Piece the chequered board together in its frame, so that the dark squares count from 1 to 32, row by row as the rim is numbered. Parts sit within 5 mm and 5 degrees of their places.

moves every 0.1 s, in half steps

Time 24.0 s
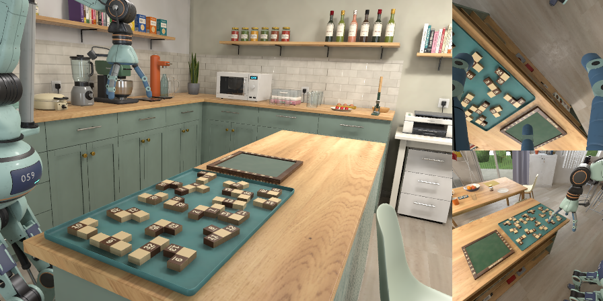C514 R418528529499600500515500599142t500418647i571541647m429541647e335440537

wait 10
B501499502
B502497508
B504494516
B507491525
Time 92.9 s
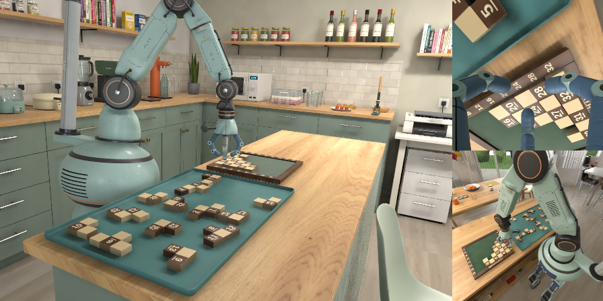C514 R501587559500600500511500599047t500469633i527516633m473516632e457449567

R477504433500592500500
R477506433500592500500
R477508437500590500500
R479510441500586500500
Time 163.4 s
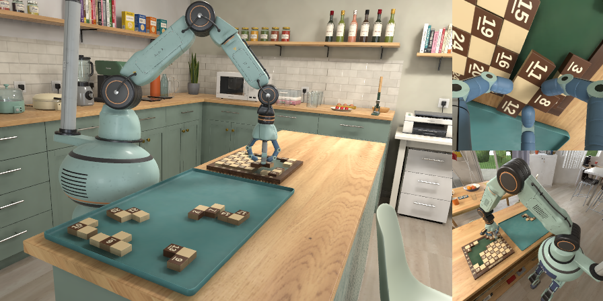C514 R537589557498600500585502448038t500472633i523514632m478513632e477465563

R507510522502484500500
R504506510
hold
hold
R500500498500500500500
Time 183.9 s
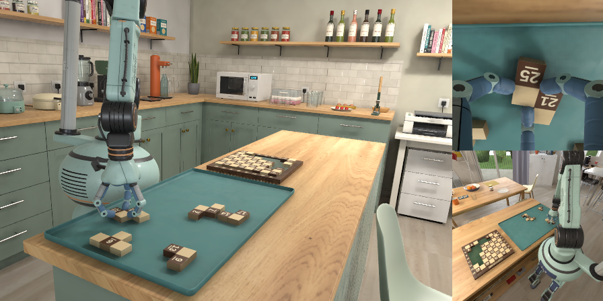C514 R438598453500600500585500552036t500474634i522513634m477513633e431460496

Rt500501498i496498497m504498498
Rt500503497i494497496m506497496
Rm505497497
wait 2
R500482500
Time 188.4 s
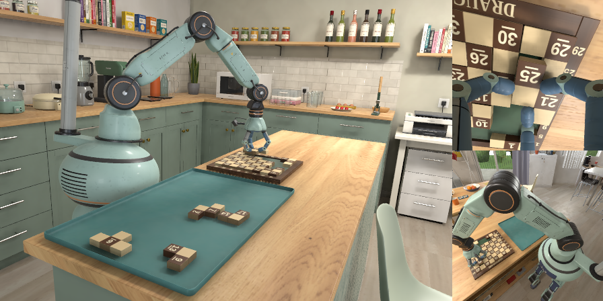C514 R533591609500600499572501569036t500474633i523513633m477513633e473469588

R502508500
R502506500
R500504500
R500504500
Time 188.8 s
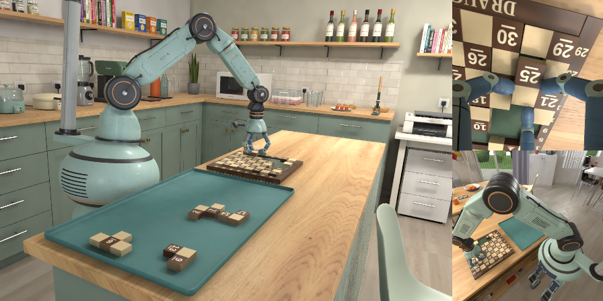C514 R533593609499600499572501569036t500474633i523513633m477513633e474470588

R500508500
R500510500
R500508500
R500506500
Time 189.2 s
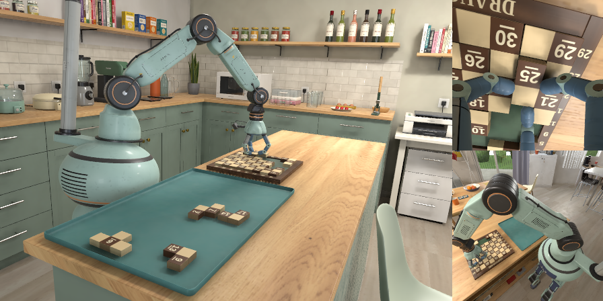C514 R533594609499600499572501569036t500474633i523513633m477513633e475471588

R498504502
R498504504
hold
hold
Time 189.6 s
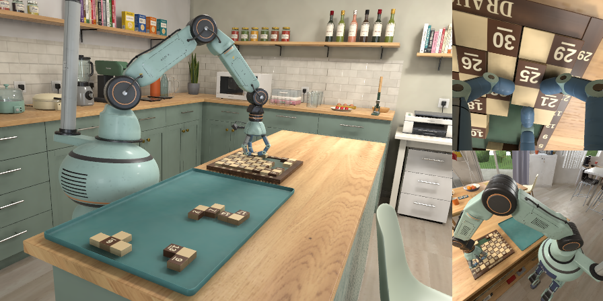C514 R533595609499600499572501569036t500474633i523513633m477513633e475471589

hold
Rt500501499i496499498m503499498
Rt500499500i499500500m501500500
Rt500498500i502501500m498501500
Rt500495500i504502500m496502500
Ri505503500m496503500
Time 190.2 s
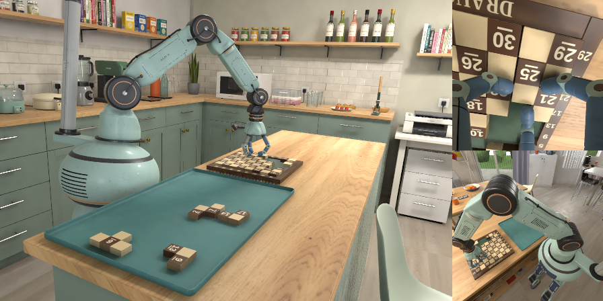C514 R533595609499600499572501569040t500472633i524513633m476514633e475471589

Rm497502500
hold
Ri500501499
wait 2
R500492500
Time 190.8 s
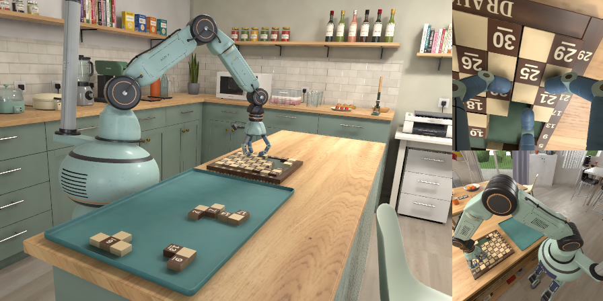C514 R533595609499600499572501569047t500469633i527516632m473516633e475471589

R500480500
R495472484
R488476459500502500500
R481484429500506500500
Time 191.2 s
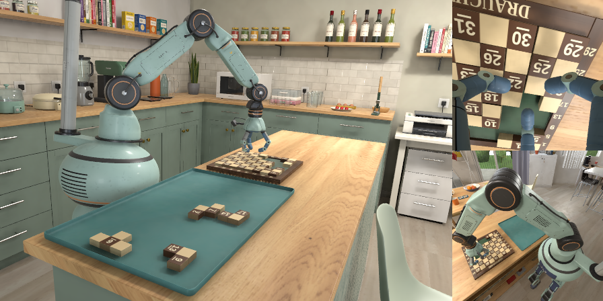C514 R531590603500600500573501569047t500469633i527516632m473516633e472467586

R477486401500508500500
R469490386500508502500
R468492380498508502500
R466494376498508500500
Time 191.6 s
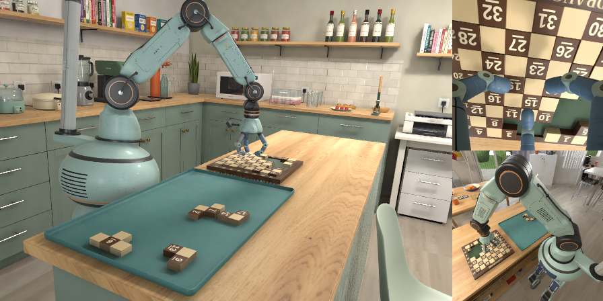C514 R525588578499600500577501564047t500469633i527516632m473516633e469460575

R468494376498508500500
R468496376498508500500
R468498376498508500500
R468498374498510500500
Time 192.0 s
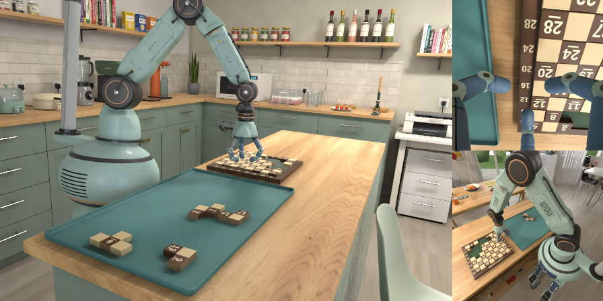C514 R519587554500600500580500560047t500469633i527516632m473516633e466455563

R468498376498510502500
R468498376498508502500
R468500376498508500500
R468500374498508500500
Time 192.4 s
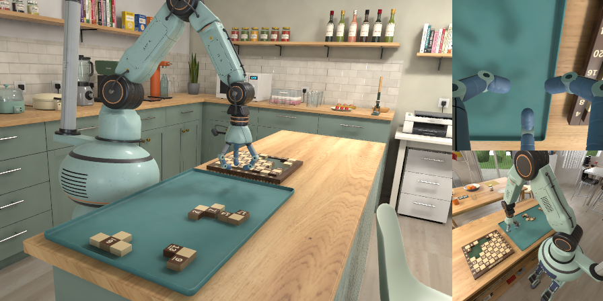C514 R511587524500600500584500554047t500469633i527516632m473516633e465454549

R468500376498508500500
R468500374498508500500
R470502376498510502500
R470502376498510502500
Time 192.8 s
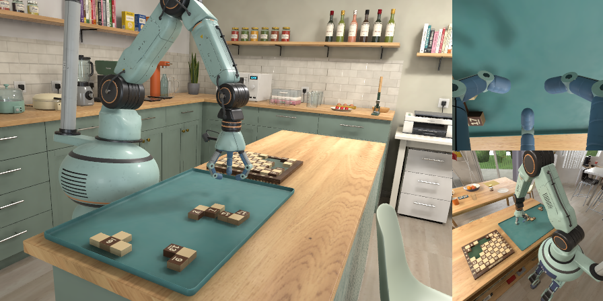C514 R505587500500600500587500549047t500469633i527516632m473516633e463456534

R468502374498508500500
R468502374498508500500
R468502376498508500500
R468504376498508500500
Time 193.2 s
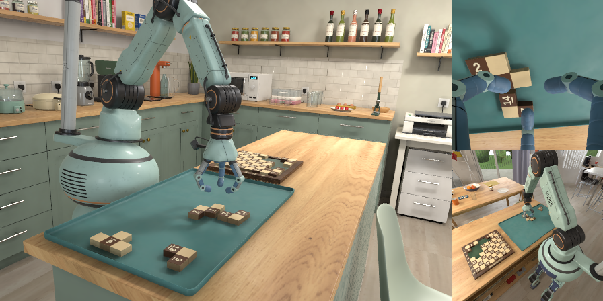C514 R498587470500600500591500542047t500469633i527516632m473516633e460460518

R470504376498508500500
R468504374498510502500
R468506376498510502500
R468506376498508500500
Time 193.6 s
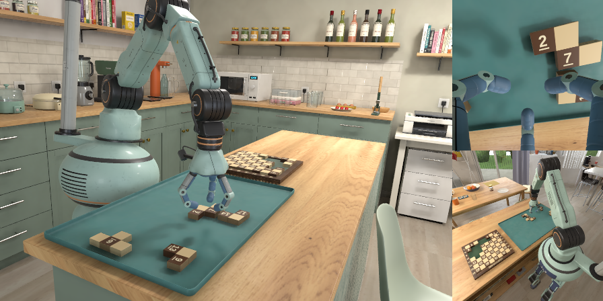C514 R491588443499600500593500536047t500469633i527516632m473516633e457469503

R468508376498508500500
R470508382498508500500
R473510395498508500500
R476510411498506500500
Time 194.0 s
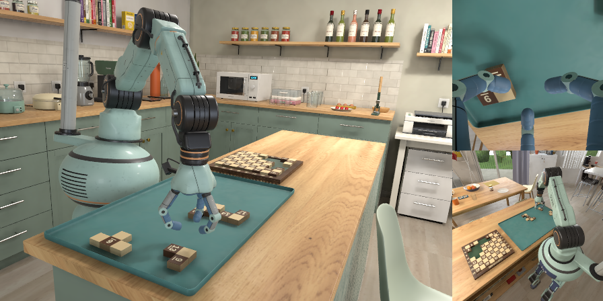C514 R485590421499600501595500531047t500469633i527516632m473516633e453482488

R481510431498504500500
R486510451
R494510468500502500500
R497508484
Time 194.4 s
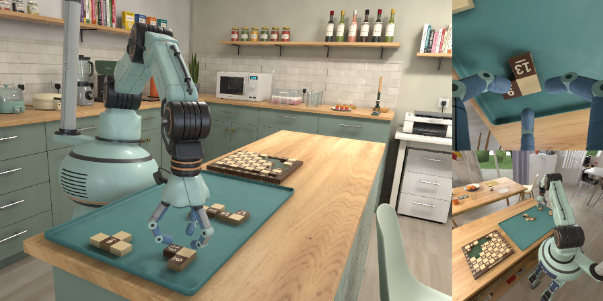C514 R482592409499600501596500529047t500469633i527516632m473516633e450492481

hold
hold
hold
R502514498498502498500
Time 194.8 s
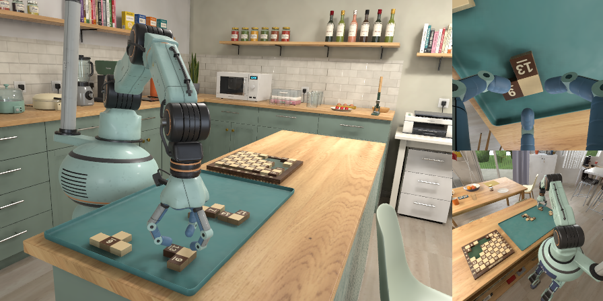C514 R482593408500600500596500529047t500469633i527516632m473516633e450493480

R502528498
R500528498
R500520500
R500512500
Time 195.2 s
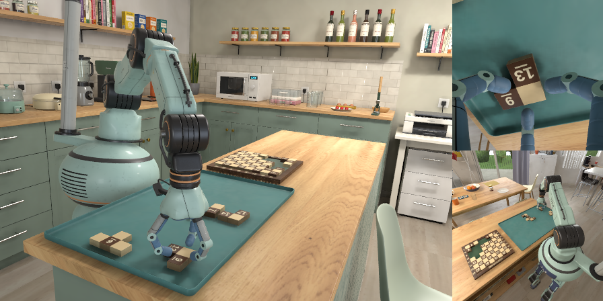C514 R482598408500600500596500528047t500469633i527516632m473516633e451495479

R500506500
hold
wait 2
Rt500504500i496497500m505497500
hold
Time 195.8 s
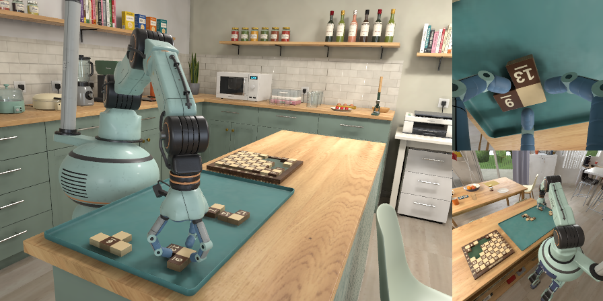C514 R482599408500600500596500528045t500469633i526515632m474515633e451496479

Ri496497500
Rt500506500i496498500m505497500
Ri496498500m505497500
Rt500499500i499500500m501500500
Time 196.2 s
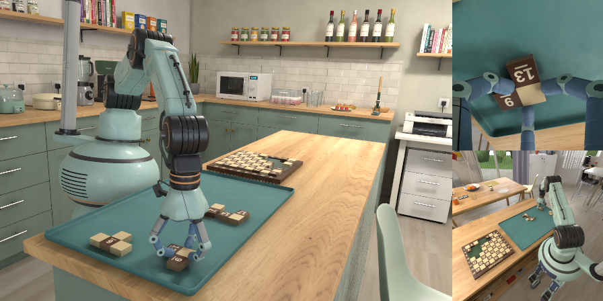C514 R482599408500600500596500528036t500474633i523513633m478513634e451496479

Rt500501498i497498498m504497497
Rt500503498i495497497m505496496
Rt500504498
Rm505497497
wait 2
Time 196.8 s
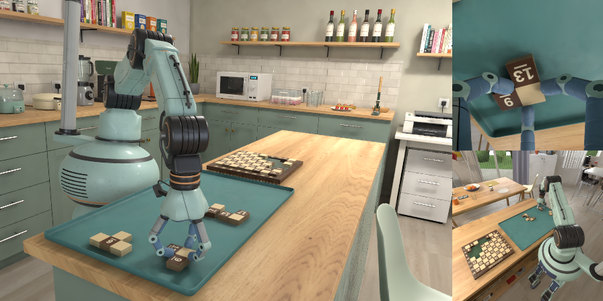C514 R482599408500600500596500528036t500473633i522513633m479513633e451496479

R500482500
R502464504
R511466527
R521478555
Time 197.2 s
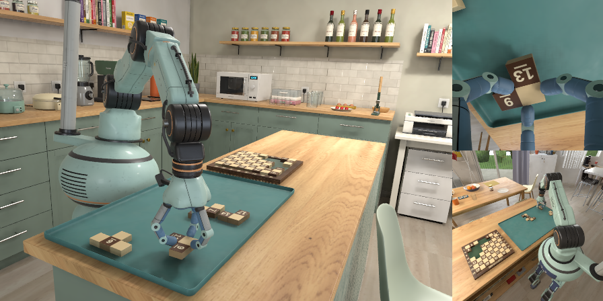C514 R484593412500600500596500528036t500473633i522513633m479513633e451491481

R532482582
R543484604
R547488614
R548490620
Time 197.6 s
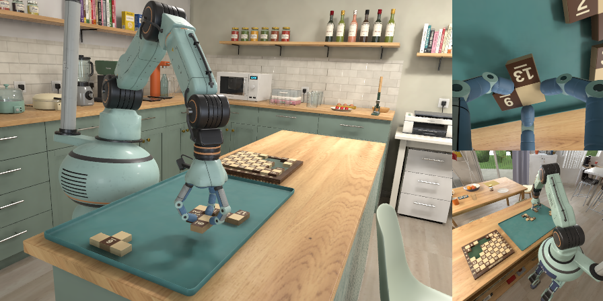C514 R491590431500600499596500528036t500473633i522513633m479513633e456477494

R546490618
R546492618
R546494618
R548494618
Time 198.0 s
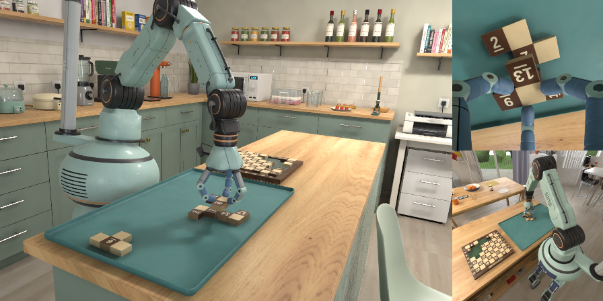C514 R503588461500600499596500528036t500473633i522513633m479513633e462467510

R548494620502502500500
R548496618i496496497
R548496620
R546496618
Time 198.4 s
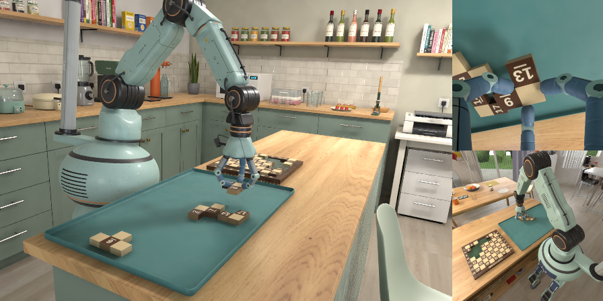C514 R512587484500600499596501527036t500473633i522513633m479513633e466462525

R546496618
R548496616
R548498618
R548498618502500498500
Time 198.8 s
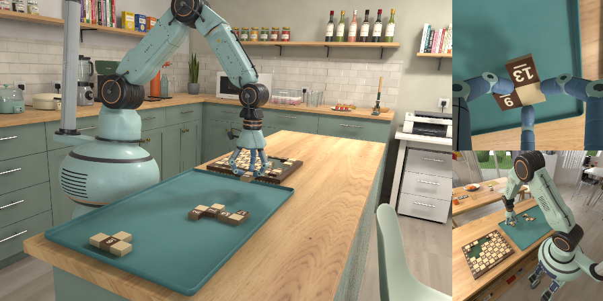C514 R523587514500600499596501527036t500473633i523513633m479513633e470460540

R548498618
R548498618
R548500618m504496497
R548500620
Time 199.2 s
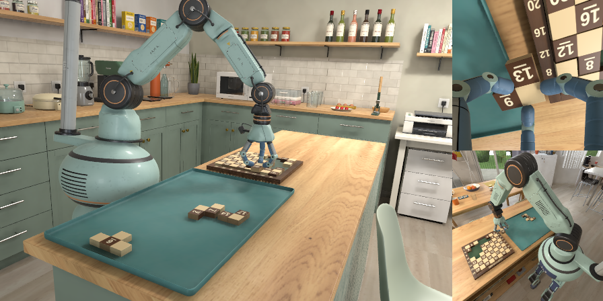C514 R533586540500600499596500527036t500473633i523513632m479512633e473461554

R548500616
R548502620
R548502620502502500500
R548502618
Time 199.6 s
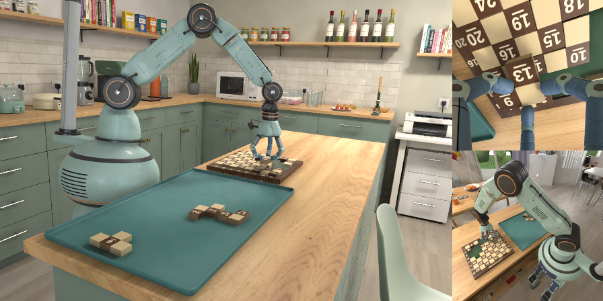C514 R543587566500600499597501526036t500473633i522512632m479512633e477466566

R548504618
R546506618
R543506608
R538508594
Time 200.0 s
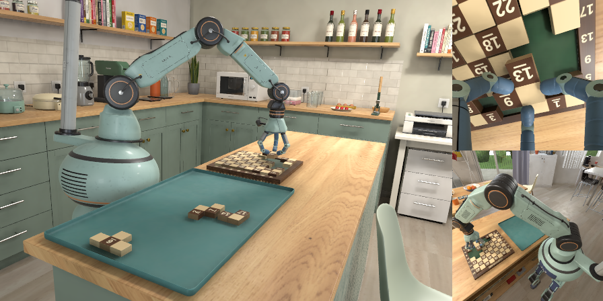C514 R553588591499600499597501526036t500473633i522512632m479512633e482474577

R530508576
R523508559
R516508539
R509510522
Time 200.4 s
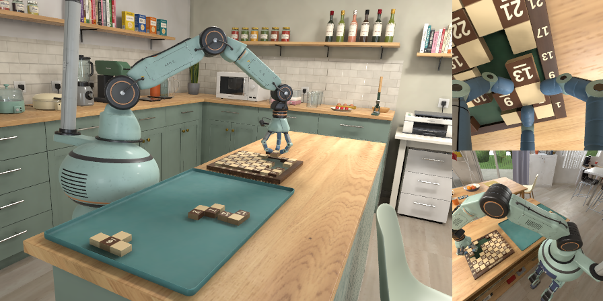C514 R557590602500600499597501526036t500473633i522512632m479512633e485482583

R506506510
hold
hold
hold
hold
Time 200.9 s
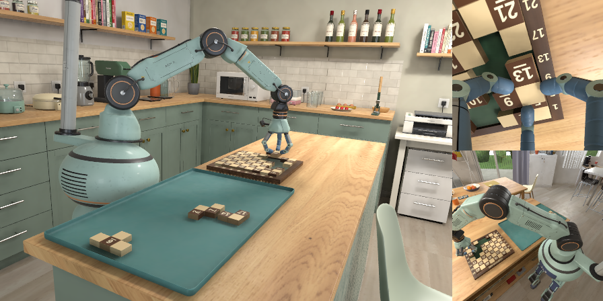C514 R558590603500600499597500526036t500473633i522512632m479512633e485483584

hold
R500504500500502502500
R502510500500502506500i496497498m503496498
R502510498
R502506498
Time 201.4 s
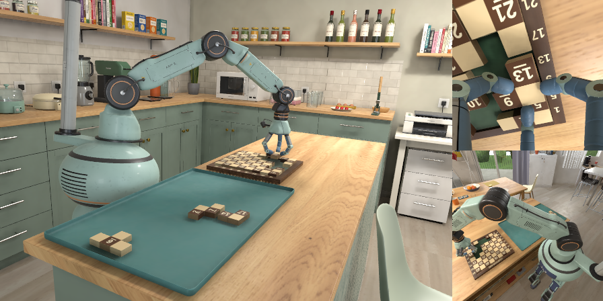C514 R558592603497600499597503525036t500472633i522512632m479512633e487485584

R498504500
R498506500
R500508500
R500510500
